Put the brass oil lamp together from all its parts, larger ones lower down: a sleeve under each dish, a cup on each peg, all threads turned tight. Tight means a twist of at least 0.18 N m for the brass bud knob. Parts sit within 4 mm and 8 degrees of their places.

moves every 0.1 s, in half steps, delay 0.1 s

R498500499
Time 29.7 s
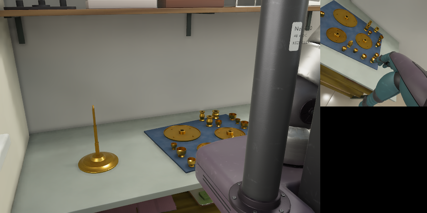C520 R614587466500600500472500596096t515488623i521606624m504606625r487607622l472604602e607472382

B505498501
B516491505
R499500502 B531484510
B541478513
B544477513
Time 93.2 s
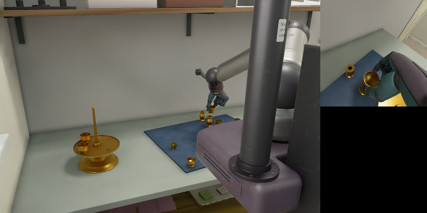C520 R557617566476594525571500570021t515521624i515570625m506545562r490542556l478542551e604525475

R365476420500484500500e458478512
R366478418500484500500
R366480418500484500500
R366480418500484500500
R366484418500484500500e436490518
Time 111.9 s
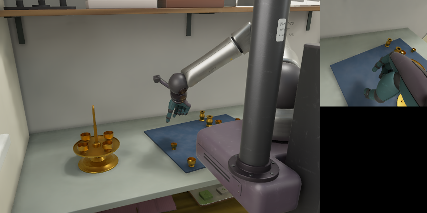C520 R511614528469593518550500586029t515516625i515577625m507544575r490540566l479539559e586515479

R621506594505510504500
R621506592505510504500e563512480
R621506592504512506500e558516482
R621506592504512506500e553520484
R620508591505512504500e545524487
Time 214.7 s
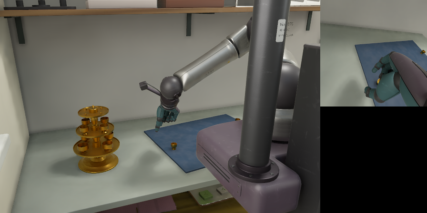C520 R498615502472596507527501596024t515520624i515574625m506544574r490540566l478539560e582520481

R565578515e534542502
R538556508500498496500e520534504
Re507522503
hold
hold
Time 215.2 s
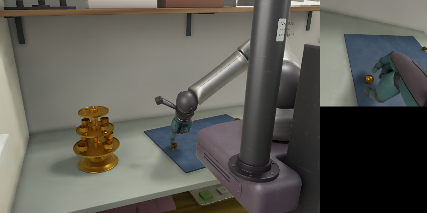C520 R510628505474597506524501597024t515520624i515574625m506544574r490540566l478539560e590526481

hold
hold
hold
hold
R498500499
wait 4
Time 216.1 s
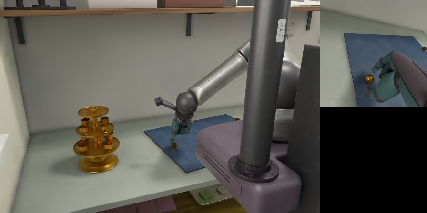C520 R510629505475597506524500597024t515520624i515574625m506544574r490540566l478539560e589527481

R504512506
R506526511
R507536514
R506538511t500504500i500496500
R505536509
R503532503
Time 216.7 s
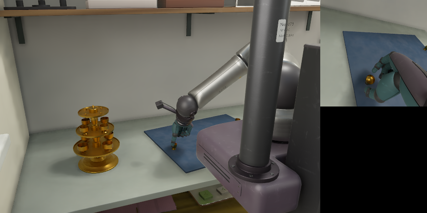C520 R511632507475597506524500597024t515520624i515574625m506544574r490540566l478539560e589530482

R502522501t500503500i500496500
Rt500503500
Ri500496500
Rt500503500i500496500
Rt500503500
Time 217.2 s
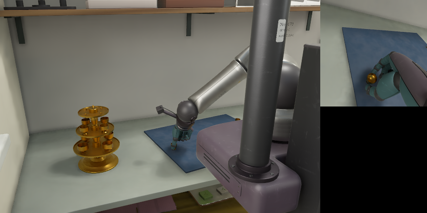C520 R511638508475597506524500597015t515526624i516568625m506543574r490540566l478539560e588533483

Ri500496500
Rt500499500i499500500
Rt500503499i500496499m500500499r500500499l501500499
Rt500508498i501492498m500500497r500500497l501500497
Rt501511497i502490497
